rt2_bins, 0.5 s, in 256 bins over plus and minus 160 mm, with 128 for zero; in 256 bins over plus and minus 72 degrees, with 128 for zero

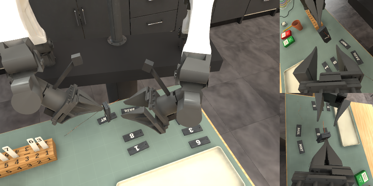R 435 -79 182, 17 72 -67, 98 -5 21, 0. L 439 -4 168, -11 -83 -55, -96 22 -14, 52. Camera 812 -21 666, -65 10 -76, 15 99 0

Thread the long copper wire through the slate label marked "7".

0 131 104 137 138 146 124 255 126 142 139 147 91 110 89
